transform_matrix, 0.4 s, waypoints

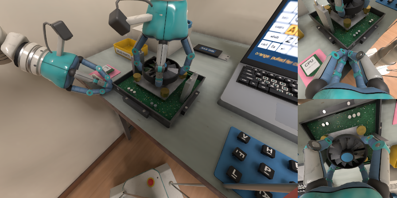R 347 -135 912, 0 1 -100, 86 -51 0, 83, tips 0 -49 123, 48 0 123, 0 48 123, -48 0 123. L 386 -1 867, -23 -79 -57, -79 -19 58, 0, tips 0 5 123, 6 0 124, 0 -4 123, -5 0 124. Base. Head -21 50. Camera 148 -26 1065, 60 -23 -77, -36 -93 0
right matrix: 0.506 0.862 0.003 0.347 0.862 -0.506 0.006 -0.135 0.007 0.000 -1.000 0.912; gripper: 0.083; thumb: 0.000 -0.049 0.123; index: 0.048 0.000 0.123; middle: 0.000 0.048 0.123; ring: -0.048 0.000 0.123
left matrix: 0.564 -0.793 -0.229 0.386 -0.584 -0.186 -0.790 -0.001 0.584 0.579 -0.568 0.867; gripper: 0.000; thumb: 0.000 0.005 0.123; index: 0.006 0.000 0.124; middle: 0.000 -0.004 0.123; ring: -0.005 0.000 0.124
base: 0.000 0.000 0.000
head: -0.372 0.873

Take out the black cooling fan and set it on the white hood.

right matrix: 0.511 0.860 0.004 0.347 0.860 -0.511 0.010 -0.137 0.010 -0.002 -1.000 0.924; gripper: 0.068; thumb: 0.000 -0.009 0.111; index: -0.010 0.000 0.092; middle: 0.000 -0.010 0.093; ring: 0.010 0.000 0.092
left matrix: 0.565 -0.793 -0.228 0.384 -0.582 -0.188 -0.791 -0.009 0.584 0.579 -0.568 0.865; thumb: 0.000 -0.031 0.086; index: -0.038 0.000 0.065; middle: 0.000 0.039 0.064; ring: 0.038 0.000 0.064
